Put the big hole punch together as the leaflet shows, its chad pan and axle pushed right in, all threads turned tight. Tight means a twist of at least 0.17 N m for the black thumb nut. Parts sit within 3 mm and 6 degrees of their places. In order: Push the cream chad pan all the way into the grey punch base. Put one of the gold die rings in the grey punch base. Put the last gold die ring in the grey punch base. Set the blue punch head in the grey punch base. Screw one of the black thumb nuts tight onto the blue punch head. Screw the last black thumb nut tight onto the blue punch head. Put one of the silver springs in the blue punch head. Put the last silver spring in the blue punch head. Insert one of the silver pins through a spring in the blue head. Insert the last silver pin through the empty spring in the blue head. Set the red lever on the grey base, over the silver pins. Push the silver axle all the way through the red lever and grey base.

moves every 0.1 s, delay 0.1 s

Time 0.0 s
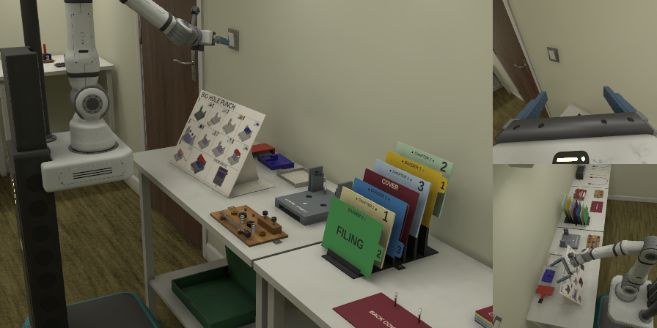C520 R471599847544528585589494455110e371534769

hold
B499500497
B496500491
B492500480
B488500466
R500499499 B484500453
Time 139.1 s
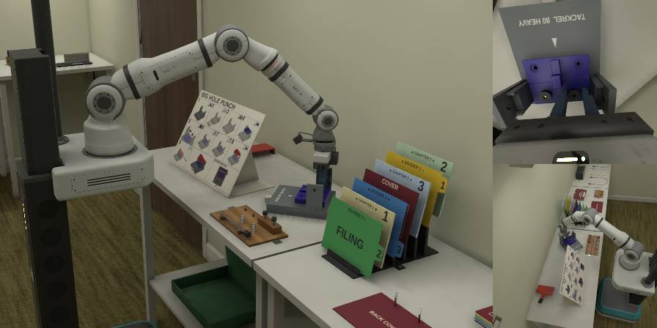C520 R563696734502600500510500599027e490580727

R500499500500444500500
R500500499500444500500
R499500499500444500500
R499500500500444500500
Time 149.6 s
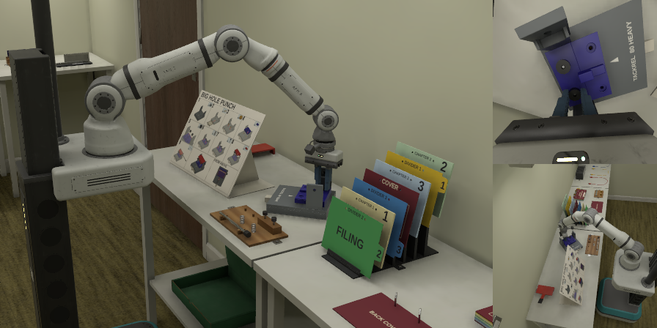C520 R563696734501600500421501562021e490581727

R500500500500557500500
R500500500500557500500
R500500500500556500500
R500500500500556500500
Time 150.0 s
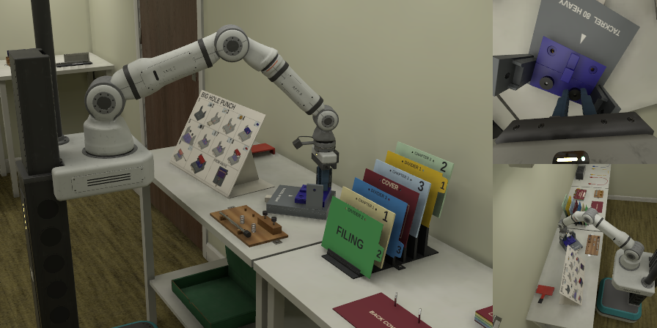C520 R563697734501600500488500599021e490581727

R500500500500556500500
R500500501500556500500
R500500501500556500500
R500500501501556500500
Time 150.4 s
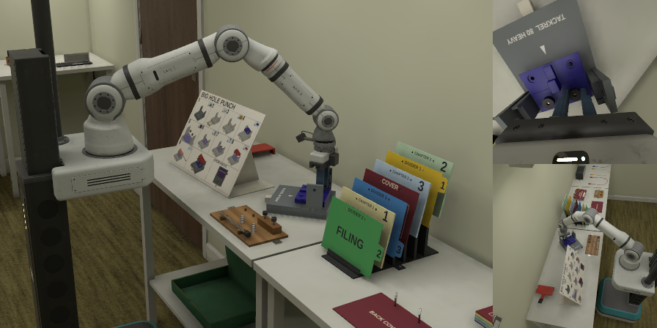C520 R563697734501600500562499579021e490581727

R500500501501556500500
R500500501501557500500
R500500501500557500500
R500500501500556500500
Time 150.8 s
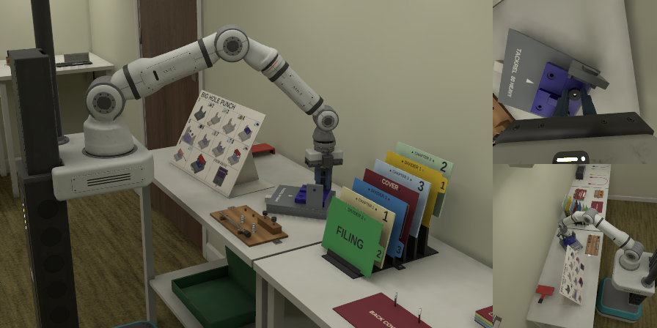C520 R563697734501600500599499512021e490581727

R500500501500556500500
R500500501500556500500
R500500501501556500500
R500500501501556500500
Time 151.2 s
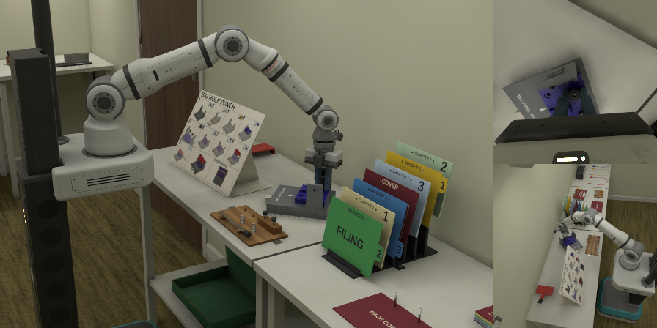C520 R563697734501600500579499438021e490581727

R500500501500545500500
R501500501500524500500
hold
hold
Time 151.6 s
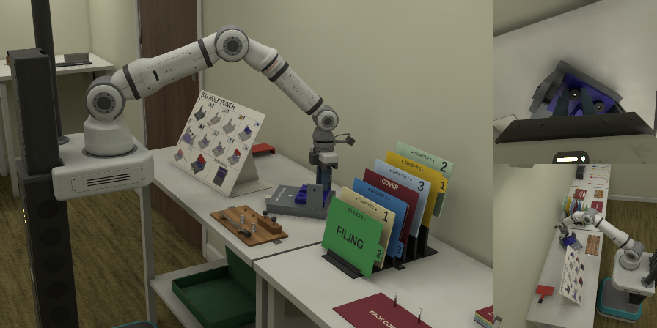C520 R563697734501600500530499405021e490581727

R501500501500500500510
R501500501500500500506
hold
hold
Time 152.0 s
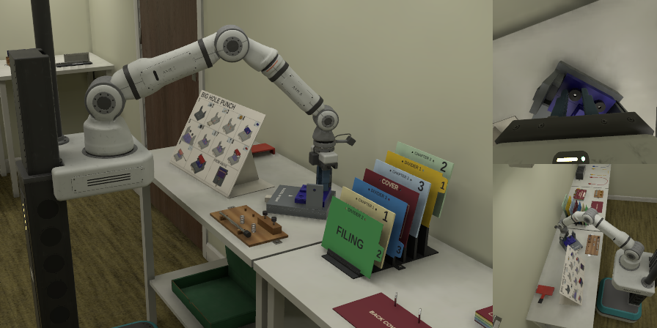C520 R563697734501600500529499404030e490581727

R499499499500496500500
R499499499500478500500
R500500500500458500500
R500500500500446500500
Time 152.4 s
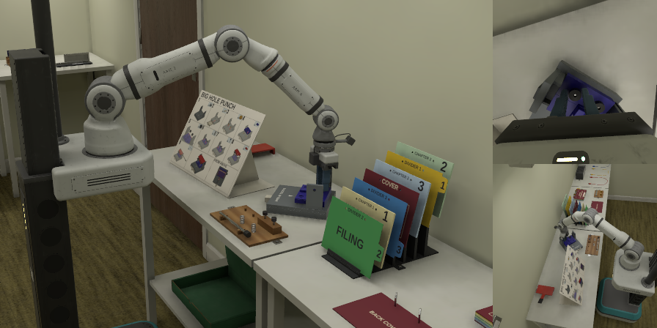C520 R563697734501600500540499408027e490581727

R500500500500444500500
R500499500500444500500
R500499500500444500500
R500500500500443500500
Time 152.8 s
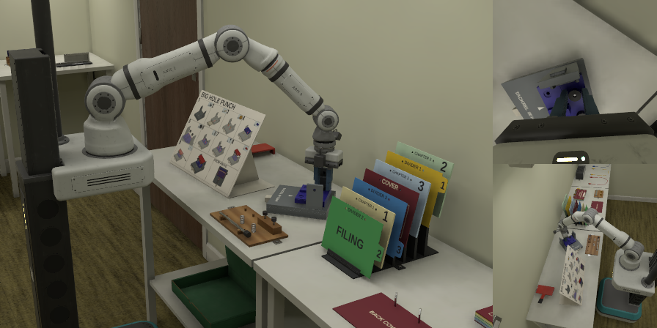C520 R563697734501600500592499461027e490581727

R499500500500443500500
R499500500500444500500
R500499500500444500500
R500500500500444500500
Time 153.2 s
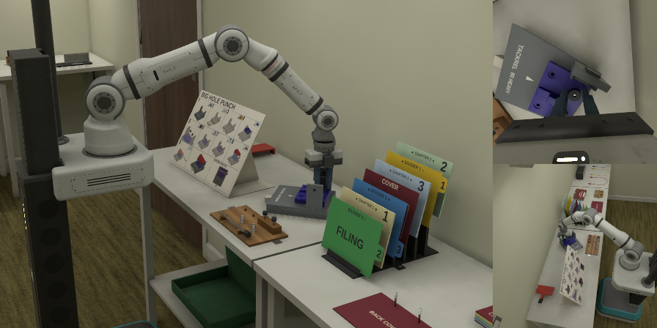C520 R563697734502600500592499538027e490581727

R500500500500444500500
R500500499500444500500
R500499499500444500500
R500500500500444500500
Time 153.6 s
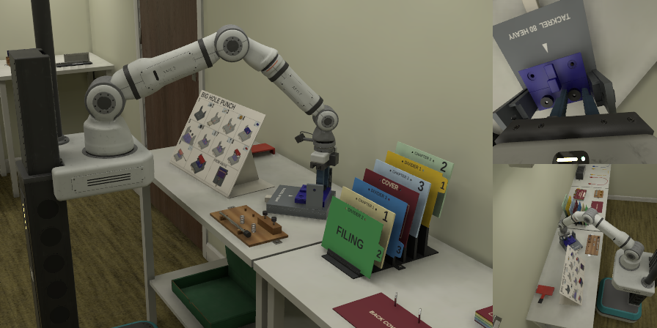C520 R563697734502600500539499592027e490581727

R499500500500444500500
R499500500500444500500
R500499500500444500500
R500499500500444500500
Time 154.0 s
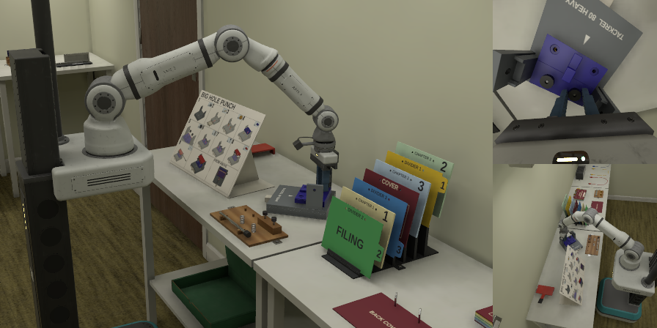C520 R563697734501600500462500593027e490581727

R500500500499444499500
R500500500500443499500
R500500500500443500500
R500500500500444500500
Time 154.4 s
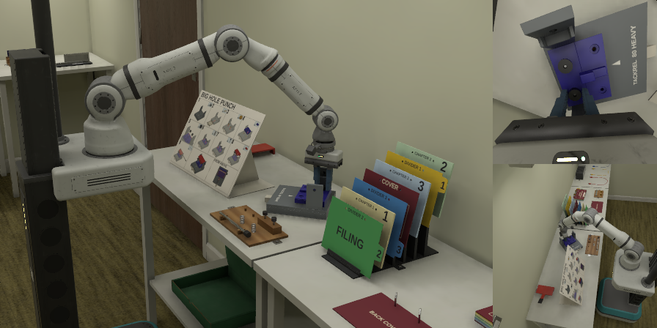C520 R563697734502600500408502539027e490581727

R500500500499444500500
R500499500500444500500
R500499500500444500500
R500500500500444499500
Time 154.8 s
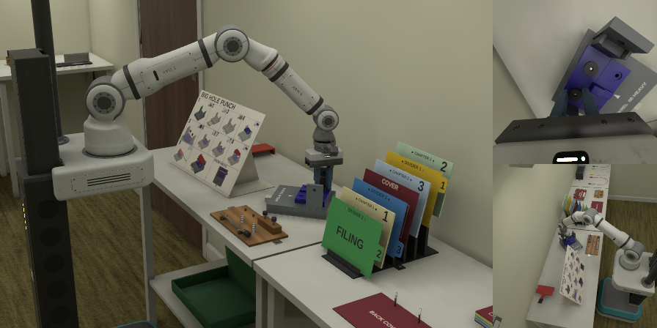C520 R563697734501600500408501462027e490581727

R499500500500447499500
R499500500500466500500
R500500499500486500500
hold
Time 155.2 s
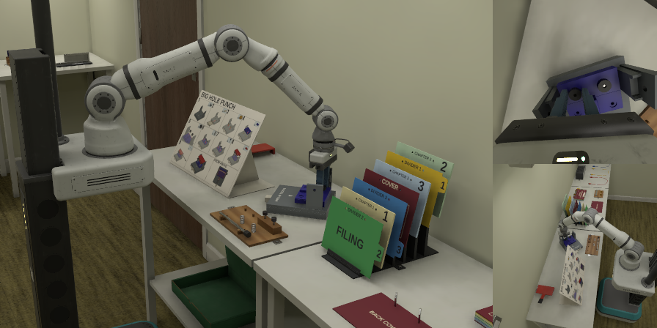C520 R563697734502600500452501412027e490581727

R500499500500500500486
hold
hold
hold
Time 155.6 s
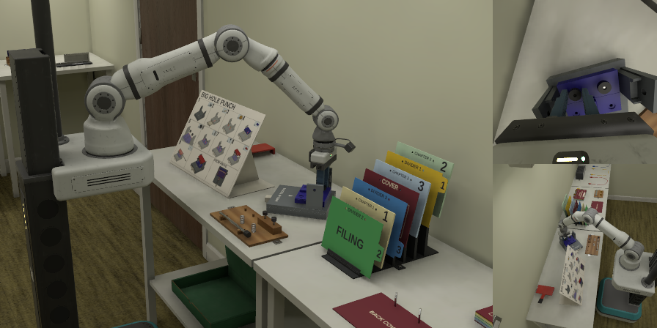C520 R563697734501600500454501411025e490581727

hold
hold
R500500501500504500500
R500500501500522500500
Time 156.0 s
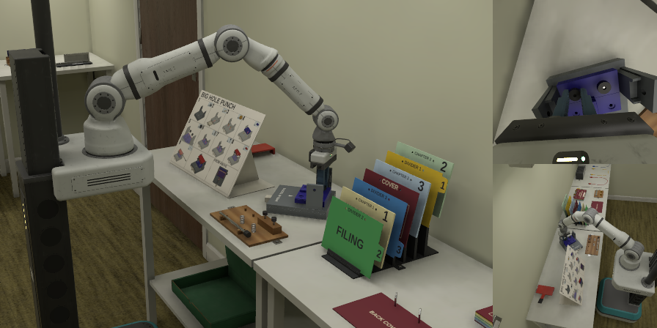C520 R563697734501600500453501412021e490581727

R500500501500543500500
R500500501500555500500
R500500501500558500500
R500500501500558500500
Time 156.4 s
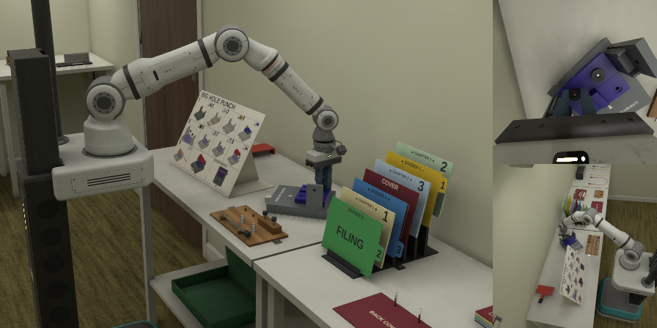C520 R563697734501600500412501452021e490581727

R500500501501558500500
R500500501501559500500
R500500501501559500500
R500500501500558500500
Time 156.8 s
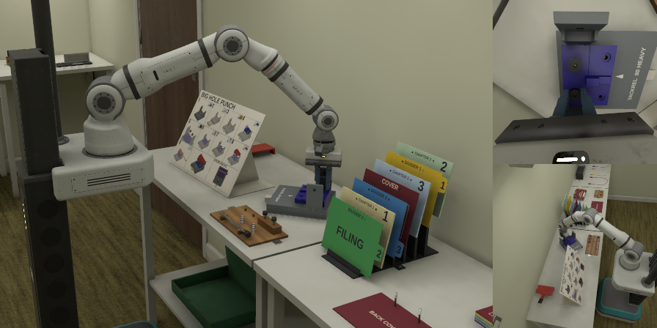C520 R563697734501600500405501530021e490581727

R500500501500558500500
R500500501501558500500
R500500501501558500500
R500500501501558500500
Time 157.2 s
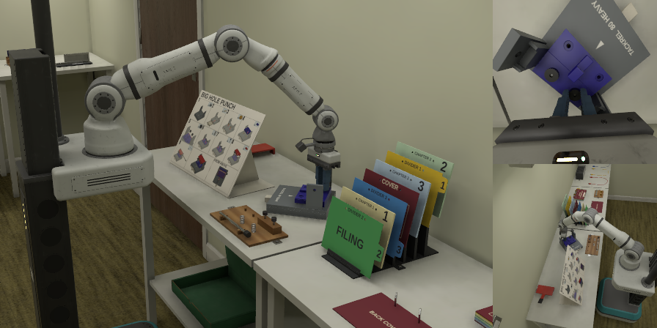C520 R563697734501600500456501590021e490581727

R500500501500558500500
R500500500500558500500
R500500500501557500500
R500500500500557500500
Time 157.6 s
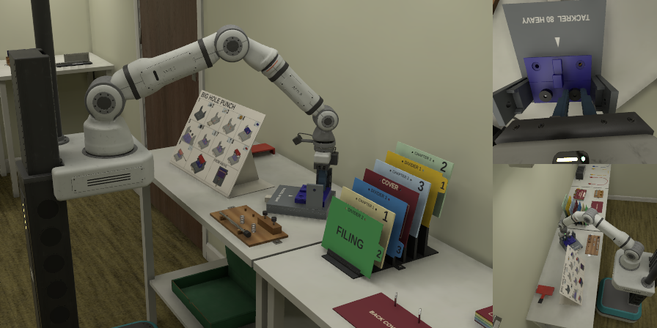C520 R563697734501600500534500594021e490581727

R500500500500558500500
R500500500500558500500
R500500500500558500500
R500500500500558500500
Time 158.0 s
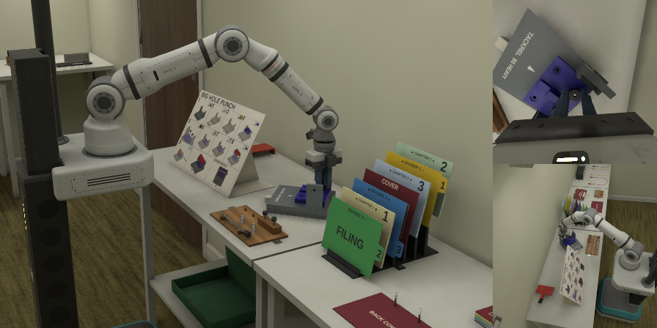C520 R563697734501600500591499541021e490581727

R500500500500558500500
R500500500500558500500
R500500500500558500500
R500500500500558500500
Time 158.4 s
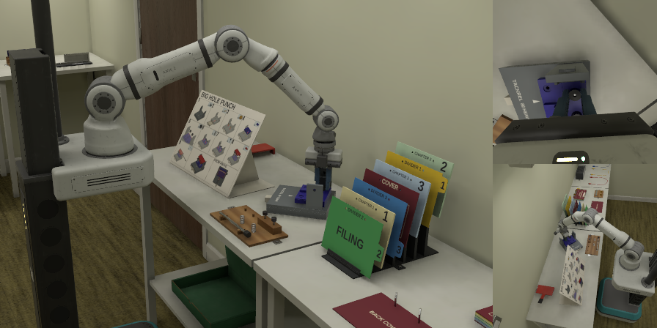C520 R563697734501600500593499463021e490581727

R500500500500555500500
R500500500500537500500
hold
hold
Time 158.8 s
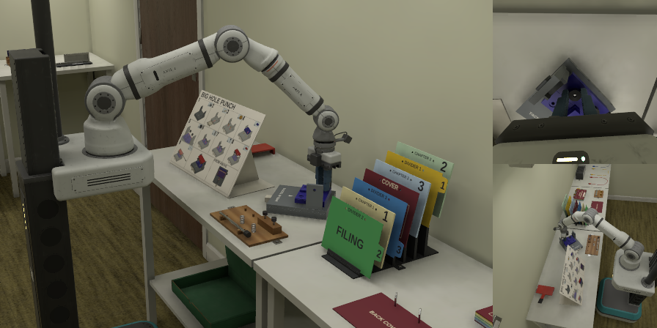C520 R563697734501600500555499417023e490581727

R499500500500502500500
hold
hold
R500500500500501500510
R500500500500501500505
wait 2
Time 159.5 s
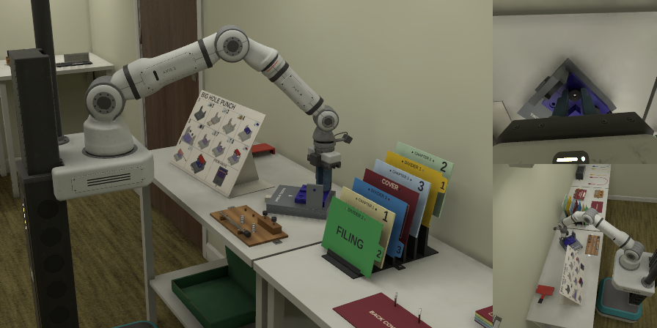C520 R563697734501600500554499416024e490581727

hold
hold
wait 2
R498487500503498499500
R496476499506496499500
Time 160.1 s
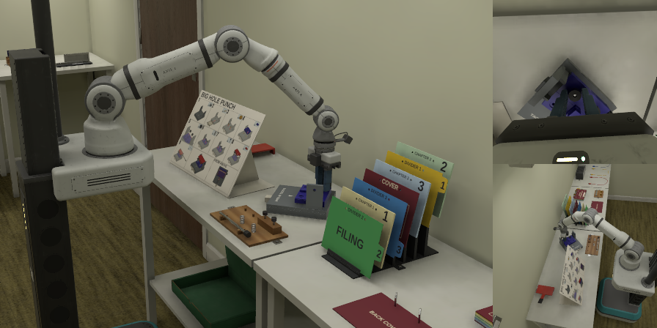C520 R563697734501600500554499416027e490581727

R488471495510494500500
R479478490514492501500
R473484487517492500500
R469489485518493499500
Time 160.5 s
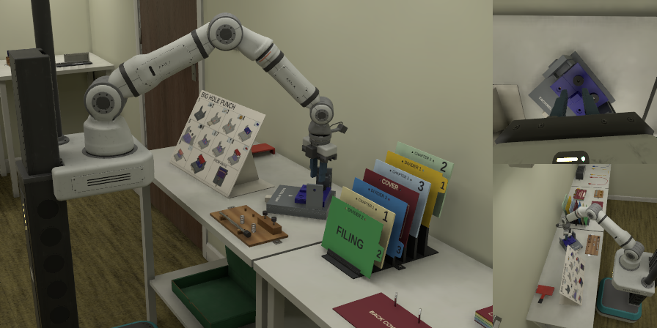C520 R557687732501599516561512422027e486572722

R466493483517494498500
R464496482517495496497
R463497480517496494500
R461499479516498492496
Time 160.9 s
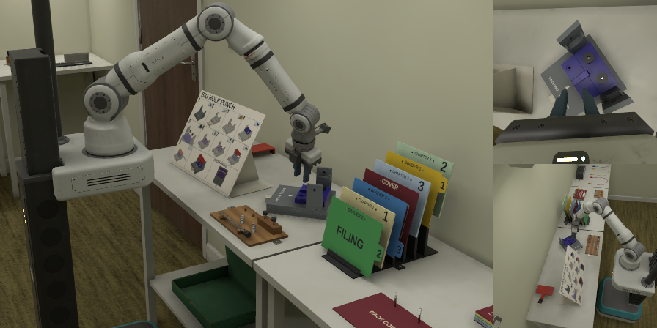C520 R543685725503592539568526432027e480563710

R460500477514500489500
R459502476512502487500
R459503474509504486500
R459505473505506485500
